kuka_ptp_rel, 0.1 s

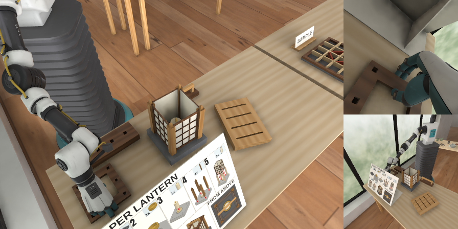R joints 17 53 43 37 -40 25, 358 -765 16, 0 0 -100, 60 -80 0, 25, tips 15 25 124, 24 65 125, 6 65 125, -10 40 64, -21 40 58. Torso joints 367. Base. Camera 588 -1030 833, -2 61 -79, 100 -1 -3

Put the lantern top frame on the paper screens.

PTP_REL {A1 0.05, A2 0.06, A3 0.12, A4 -0.03, A5 -0.17, A6 0.06}
GRIP(9.3)
SET_middle({middle_x 0.2, middle_y -1.2, middle_z -0.2})
SET_ring({ring_x 0.0, ring_y -0.1, ring_z -1.6})
